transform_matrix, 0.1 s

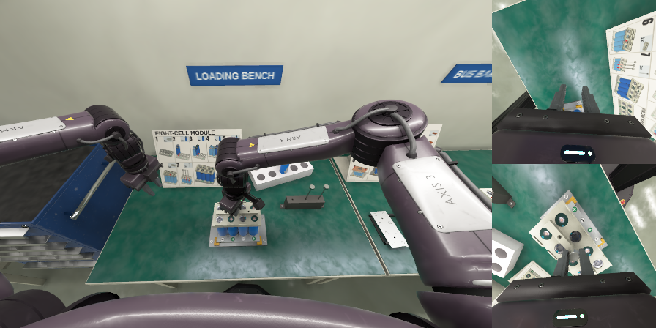R 400 52 180, 0 0 -100, -87 49 0, 19. L 446 357 226, 0 0 -100, 96 -27 0, 31. Base. Camera 134 6 738, 66 3 -75, 5 -100 0
right matrix: -0.494 -0.870 0.001 0.400 -0.870 0.494 -0.001 0.052 0.000 -0.002 -1.000 0.180; gripper: 0.019
left matrix: 0.273 0.962 0.000 0.446 0.962 -0.273 -0.003 0.357 -0.003 0.000 -1.000 0.226; gripper: 0.031
base: 0.000 0.000 0.000

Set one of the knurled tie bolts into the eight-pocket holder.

right matrix: -0.828 -0.561 0.001 0.400 -0.561 0.828 0.006 0.054 -0.005 0.004 -1.000 0.179; gripper: 0.000
left matrix: 0.273 0.962 0.001 0.447 0.962 -0.273 -0.002 0.358 -0.002 0.002 -1.000 0.226
